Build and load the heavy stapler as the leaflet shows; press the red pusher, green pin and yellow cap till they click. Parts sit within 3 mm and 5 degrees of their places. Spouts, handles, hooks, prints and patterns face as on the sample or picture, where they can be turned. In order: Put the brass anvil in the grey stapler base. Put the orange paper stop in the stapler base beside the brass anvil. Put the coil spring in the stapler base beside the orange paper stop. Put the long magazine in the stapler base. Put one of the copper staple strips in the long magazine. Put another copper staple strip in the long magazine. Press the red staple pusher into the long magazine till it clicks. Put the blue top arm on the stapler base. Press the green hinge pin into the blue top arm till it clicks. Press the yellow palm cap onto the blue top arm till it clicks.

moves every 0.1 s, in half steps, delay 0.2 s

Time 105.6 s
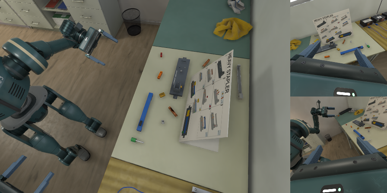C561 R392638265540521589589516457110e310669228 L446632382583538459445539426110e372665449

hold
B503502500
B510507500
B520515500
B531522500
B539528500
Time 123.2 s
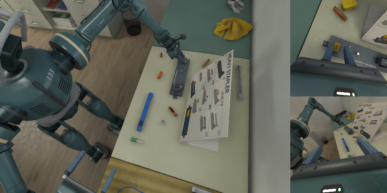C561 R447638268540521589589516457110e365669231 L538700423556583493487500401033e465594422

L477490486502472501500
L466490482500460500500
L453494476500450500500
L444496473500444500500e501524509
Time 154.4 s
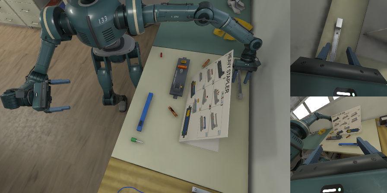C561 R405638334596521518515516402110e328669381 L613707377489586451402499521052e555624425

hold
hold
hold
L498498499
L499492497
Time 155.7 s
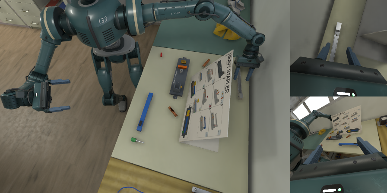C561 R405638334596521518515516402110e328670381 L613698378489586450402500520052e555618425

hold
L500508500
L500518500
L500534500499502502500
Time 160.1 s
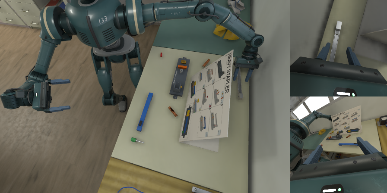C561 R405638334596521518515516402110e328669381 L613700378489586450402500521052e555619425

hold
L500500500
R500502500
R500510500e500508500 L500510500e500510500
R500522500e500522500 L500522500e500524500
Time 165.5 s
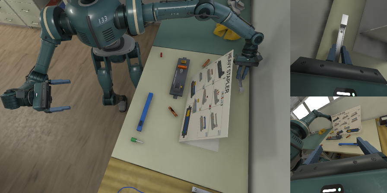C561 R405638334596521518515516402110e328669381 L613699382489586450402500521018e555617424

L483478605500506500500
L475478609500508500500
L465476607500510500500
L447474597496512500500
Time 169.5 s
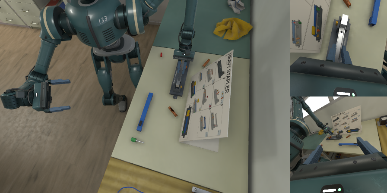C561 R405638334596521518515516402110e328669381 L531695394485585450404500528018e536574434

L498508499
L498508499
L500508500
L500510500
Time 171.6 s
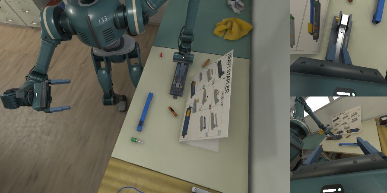C561 R405638334596521518515516402110e328669381 L531700394485586451404500529018e541580435

hold
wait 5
L498500499
hold
hold
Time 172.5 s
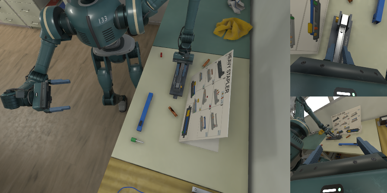C561 R405638334596521518515516402110e328669381 L531700394485586451404500529026e541580435

L500498500
L502488501
L502472501500500500508
L502452501
L500440500
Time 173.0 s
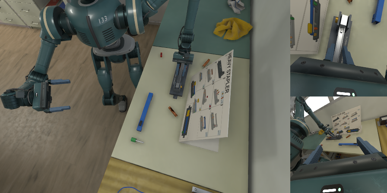C561 R405638334596521518515516402110e328669381 L531700394485586451404500529026e540579435

L497446501e446450489
L497460501e462466504
L500480500e482484508
L500494500
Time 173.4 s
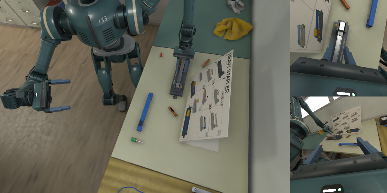C561 R405638334596521518515516402110e328669381 L531690394485586451404500529034e530568433

hold
hold
B500500501
B497499510
B493498525
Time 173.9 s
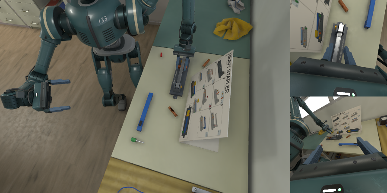C561 R405638334596521518515516402110e328669381 L531686394485586451404500528034e527566434

B488497543
B484496557
B482494566
R499500502 B481494568
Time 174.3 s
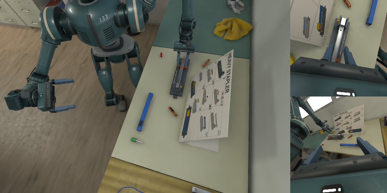C561 R412638336595521524521516403110e332669377 L533686404488586450403500522034e527566443

B482494565
B485496555
B490497541
B494498523
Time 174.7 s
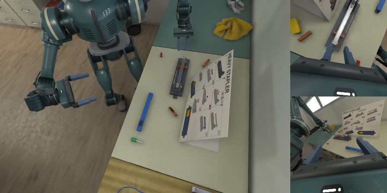C561 R431638344588521542539516409110e344669369 L537686434498586449400500503034e524566471

B498500511
B498503516
B496506532
B493508550
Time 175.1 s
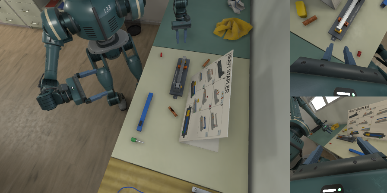C561 R438638348585521549546516413110e350669366 L537686446502586449400500495034e521566483

B491510562
B490511567
B490511566
B491510560
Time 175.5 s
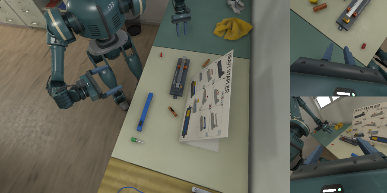C561 R455638355578521559557516420110e365669362 L540686466509586450402500482034e519566499

B494507546
B496504530
hold
hold
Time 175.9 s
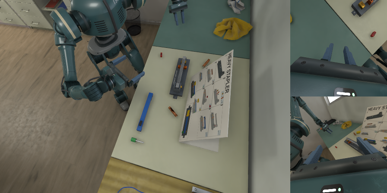C561 R473638368567521571569516430110e385669360 L540686490517586452406500467034e513566521

hold
hold
hold
hold
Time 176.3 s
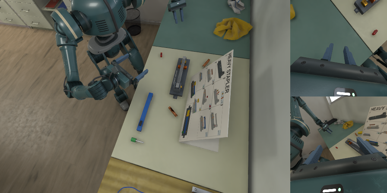C561 R477638370565521573572516432110e387669360 L539686495519586452407500464034e512566524

hold
L504502500501502498500
L512508498502504496500
L519512495502506494500
L525516491503510493500e511522526
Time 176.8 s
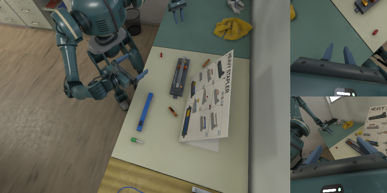C561 R477638370565521573572516432110e387669360 L540687495519586452407501464034e512566524

L532520490504512491500e513528536
L540522486505514487500e516536539
L551524482506516485500e520542541
L558526474507516483500e523552544
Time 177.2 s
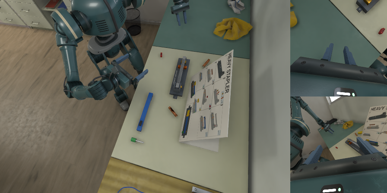C561 R477638370565521573572516432110e387669360 L546690493520586453404507472034e515571529

L565524468506516481500
L570522462507516479500
L577518456507514479500
L582514449507514479500e528586537
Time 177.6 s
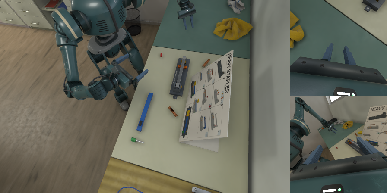C561 R477638370565521573572516432110e387669360 L556695488524585454403518482034e520581538

L583510446507512479500e528592531
L583504441508510480500e529602525
L580498442508508482500e527604513
L576492441506506485500e528608501
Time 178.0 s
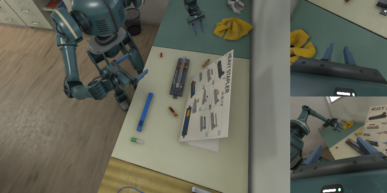C561 R477638370565521573572516432110e387669360 L575699476533583455406535495034e526599545

L570490440506504492500
L561490441504504495500
L550492443504504500500
L537492442502506505500
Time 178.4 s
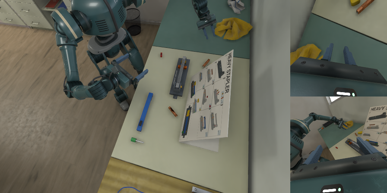C561 R477638370565521573572516432110e387669360 L590697463538582457410543501034e532621546

L524492441502508512500e517596449
L510496444500510515500e516586440
L498498443499512519500e512580434
L487498443498516521500e507572430
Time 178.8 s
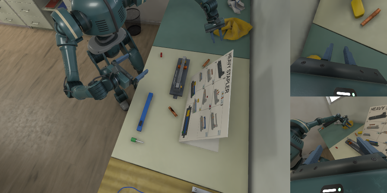C561 R477638370565521573572516432110e387669360 L597696450531585457408538507034e536642537

L477500441497518523500e505564424
L468500441495522524500e503552425
L461498443494524526500e500544426
L457496448493524523500e499536430
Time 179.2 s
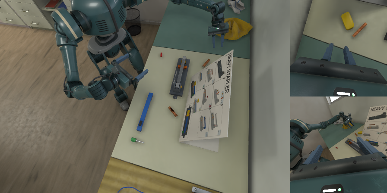C561 R477638370565521573572516432110e387669360 L593696438512587453404523518034e538657522

L455496451492524520500e496532436
L456494456492522520500e496522442
L460494462492522518500e495516448
L464492466492520514500e497512455
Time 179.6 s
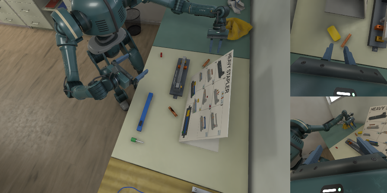C561 R477638370565521573572516432110e387669360 L584695428489585448406509534034e537665508

L469496474495516511500e497510466
L477496482496512509500e497506475
L487496490498506506500e498504484
hold
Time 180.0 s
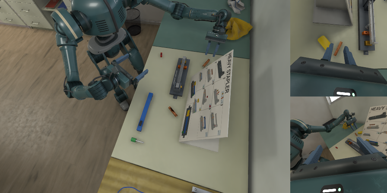C561 R477638370565521573572516432110e387669360 L577693421474580447411501546034e536668498

L499500497
hold
hold
L499510502
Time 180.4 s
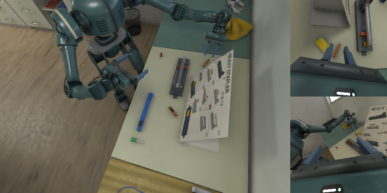C561 R477638370565521573572516432110e387669360 L576693420471579446412500547034e536669496

L497524501
L497544501
L498556499
L498556499
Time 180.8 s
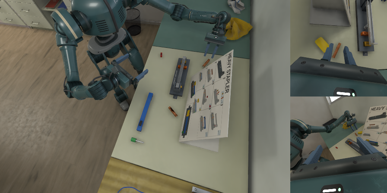C561 R477638370565521573572516432110e387669360 L576696420471579446412500547034e536669497

L498546499
L499536502
L500524500
L500514500
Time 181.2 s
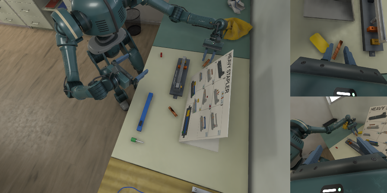C561 R477638370565521573572516432110e387669360 L575707420471579446412500547034e534672497

L500514500502500501474
hold
hold
hold
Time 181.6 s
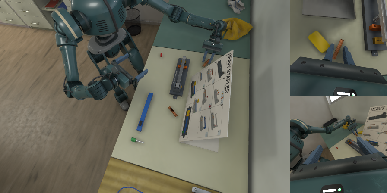C561 R476638370565521573572515432110e387669360 L575708420472579446412501547028e533673497

hold
hold
L500500500500500500496
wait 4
L500486500
L497472501
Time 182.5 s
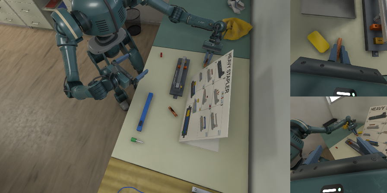C561 R477638370565521573572516432110e387669360 L575709420471579446412500547011e533673497

L492448499
L482432497500498500500e501496507
L462424493500494500500
L439428490499492502500
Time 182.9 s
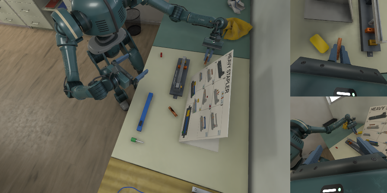C561 R477638370565521573572516432110e387669360 L574702420472579446412500547011e534672498

L421444487499490502500
L409462484499488502500
L401484483499486502500e467536521
L403500484499486502500e463540517
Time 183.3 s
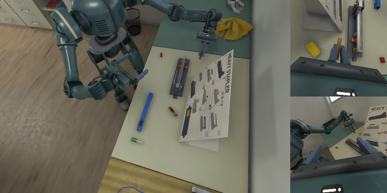C561 R477638370565521573572516432110e387669360 L561688418475580445409500541011e532674502

L414520484499488502500
L430530486500490500500
L456534492500494500500
L479528498
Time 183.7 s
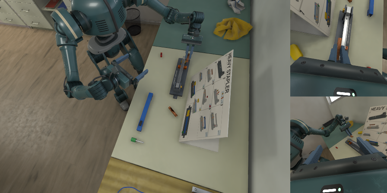C561 R477638370565521573572516432110e387669360 L542690415481579442405500532011e525681506

L494518500
hold
hold
hold
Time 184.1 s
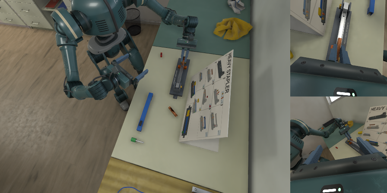C561 R477638370565521573572516432110e387669360 L537694414482579442405500530011e522684508

L499500502
L500502504
L501506507
L502508510
L501508507
L501508503
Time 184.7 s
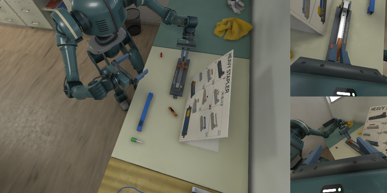C561 R477638370565521573572516432110e387669360 L537695415482579442405500530011e521684509

L502510501503500499500
L501510503
L499508502
hold
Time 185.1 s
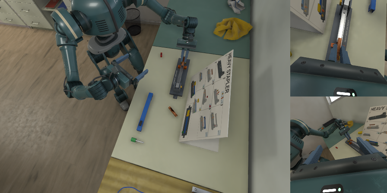C561 R477638370565521573572516432110e387669360 L538697416482579442405500530011e521685510

hold
hold
L500500500500500500510
L500500500500500500509
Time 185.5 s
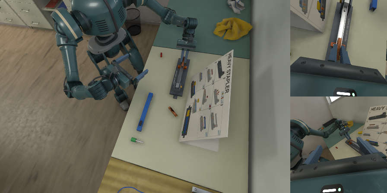C561 R477638370565521573572516432110e387669360 L537698416482580443405500530011e521685511

hold
hold
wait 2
L500486500
L500472496500498500510
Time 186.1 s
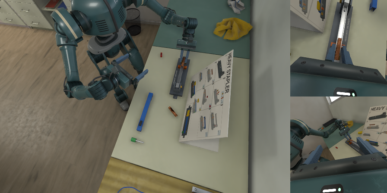C561 R477638370565521573572516432110e387669360 L537698416482580443405500530020e521685511

L494462472500490500500e507500466
L485462442500482500500e505506440
L479468415500474500500e501508418
L476478401500468500500e495506407
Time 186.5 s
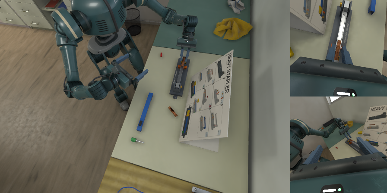C561 R477638370565521573572516432110e387669360 L537693414484580442404500527020e522684508

L474486396500466500500e487504401
L474492396500466500500e480500401
L474496396500466500500e476496401
L474500396502468501500
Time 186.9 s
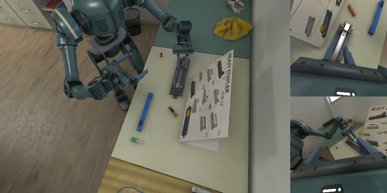C561 R477638370565521573572516432110e387669360 L532688395496580440400500506030e521685489

L474506396502468501500e488474415
L472510395500468500500e502458423
L473514398500468500500e507446425
L474518401500468500500e500442422
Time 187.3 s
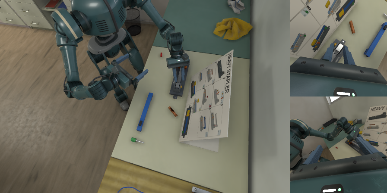C561 R477638370565521573572516432110e387669360 L526688373510581442402500483030e516682469

L474526401500468500500e488438419
L474534405500470500500e478436417
L480544418500474500500e470442427
L485552436499478502500e464454440
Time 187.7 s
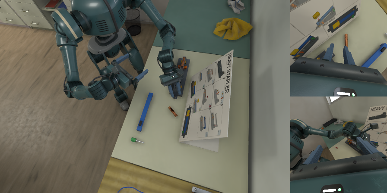C561 R477638370565521573572516432110e387669360 L520692352524581446408500460030e516670452

L490548461499486502500e474470463
L496536483e491484485
L502522496
hold
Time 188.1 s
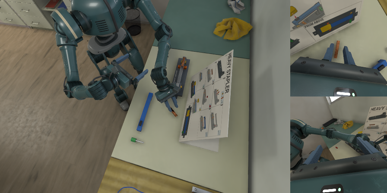C561 R477638370565521573572516432110e387669360 L517701338532581451416500446030e509660439

hold
hold
L501508503
L503514503e507498503
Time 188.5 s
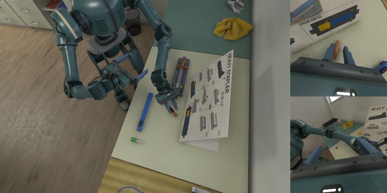C561 R477638370565521573572516432110e387669360 L517703337532581451416500446030e509660439

L505522504e507496503
L506522502e504498502
L502522501e500498500
L500516500e501498498
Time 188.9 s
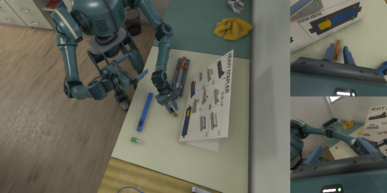C561 R477638370565521573572516432110e387669360 L517707338531581451416500446030e510659439

L500508500e503496499
hold
hold
L500500500500500500477
